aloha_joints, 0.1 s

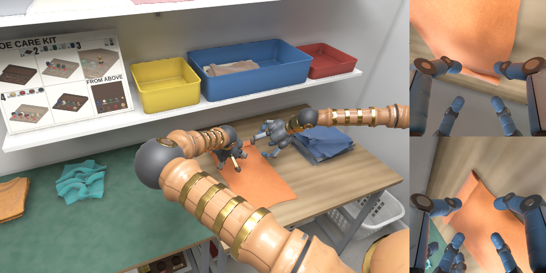R joints 35 79 -103 87 58 -45 -109, 883 -80 102, 53 29 -80, -85 18 -49, 84, tips 0 -52 179, 52 0 179, 0 52 179, -52 0 179. L joints 33 92 -118 88 65 -30 32, 881 104 103, 52 -29 -80, -57 58 -58, 85, tips 0 52 179, 52 0 179, 0 -52 179, -52 0 179. Torso joints 348. Base. Camera 79 498 920, 73 -26 -64, -33 -94 1
[0.578, 1.612, -2.063, 1.533, 1.132, -0.531, 0.551, 0.43, 0.000, 0.052, 0.179, 0.052, 0.000, 0.179, 0.000, -0.052, 0.179, -0.052, 0.000, 0.179, 0.617, 1.384, -1.795, 1.520, 1.009, -0.783, -1.900, 0.43, 0.000, -0.052, 0.179, 0.052, 0.000, 0.179, 0.000, 0.052, 0.179, -0.052, 0.000, 0.179, 0.348, 0.000, 0.000, 0.000]

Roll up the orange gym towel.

[0.561, 1.673, -2.108, 1.551, 1.280, -0.524, 0.364, 0.43, 0.000, 0.052, 0.179, 0.052, 0.000, 0.179, 0.000, -0.052, 0.179, -0.052, 0.000, 0.179, 0.614, 1.408, -1.796, 1.550, 1.054, -0.848, -1.837, 0.43, 0.000, -0.052, 0.179, 0.052, 0.000, 0.179, 0.000, 0.052, 0.179, -0.052, 0.000, 0.179, 0.346, 0.000, 0.000, 0.000]
